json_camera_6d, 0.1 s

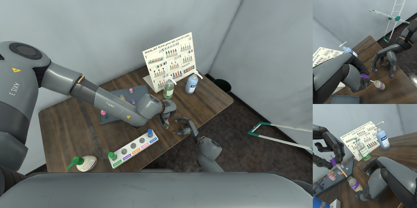R 115 126 720, -89 2 47, 26 -81 52, 62, tips 17 7 123, 27 86 125, 6 86 124, -13 40 67. L 63 64 645, 0 54 84, -76 54 -35, 12, tips 17 -31 123, 24 -56 124, 6 -64 125, -14 -43 56. Base. Head 0 57. Camera 728, 0 -55 -84
{"right": {"position": [0.115, 0.126, 0.720], "rotation": [-0.389, -0.580, -0.716, 0.256, -0.814, 0.521], "gripper": 0.062, "thumb": [0.017, 0.007, 0.123], "index": [0.027, 0.086, 0.125], "middle": [0.006, 0.086, 0.124], "ring": [-0.013, 0.040, 0.067]}, "left": {"position": [0.063, 0.064, 0.645], "rotation": [0.646, 0.645, -0.409, -0.764, 0.543, -0.350], "gripper": 0.012, "thumb": [0.017, -0.031, 0.123], "index": [0.024, -0.056, 0.124], "middle": [0.006, -0.064, 0.125], "ring": [-0.014, -0.043, 0.056]}, "base": [0.000, 0.000, 0.000], "head": [-0.002, 0.994]}

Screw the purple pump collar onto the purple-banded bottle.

{"right": {"position": [0.099, 0.126, 0.728], "rotation": [-0.389, -0.579, -0.717, 0.254, -0.815, 0.521], "gripper": 0.062, "thumb": [0.017, 0.007, 0.123], "index": [0.027, 0.086, 0.125], "middle": [0.006, 0.086, 0.124], "ring": [-0.013, 0.040, 0.066]}, "left": {"position": [0.066, 0.073, 0.651], "rotation": [0.644, 0.677, -0.357, -0.765, 0.552, -0.332], "gripper": 0.000, "thumb": [0.021, -0.063, 0.109], "index": [0.023, -0.045, 0.119], "middle": [0.006, -0.044, 0.115], "ring": [-0.013, -0.043, 0.056]}, "base": [0.000, 0.000, 0.000], "head": [-0.002, 0.993]}
